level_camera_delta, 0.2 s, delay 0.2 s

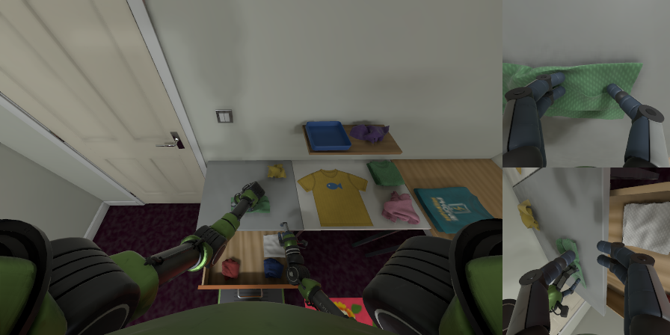R 159 897 232, -11 74 66, -2 67 -75, 31, tips 0 -25 146, 12 24 147, -12 23 146. L -49 960 377, 1 100 0, -100 1 2, 62, tips 0 40 145, 12 -39 147, -12 -39 147. Base. Head 0 55. Camera 1778, 0 82 57, 100 0 0

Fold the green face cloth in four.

R500500500500500500499t500499500i500500500m500500500 L502501508500518501501t500500500i500500500m500498500 B500500500
